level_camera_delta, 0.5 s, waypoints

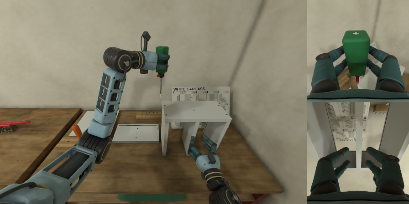R 206 441 345, -4 -1 100, -100 1 -4, 38, tips 19 -27 131, 19 27 131, -19 27 131, -19 -27 131. L 40 126 522, 66 18 73, 74 1 -67, 34, tips 19 22 129, 19 -29 131, -19 -28 131, -19 23 129. Base. Head 18 33. Camera 628, 0 55 84, 100 0 0

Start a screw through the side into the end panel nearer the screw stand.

R500500500500500500499t500499500i500500500m500501500r500499500 L523490468501502500485t499461476i498558454m500558452r499448456 B500500500
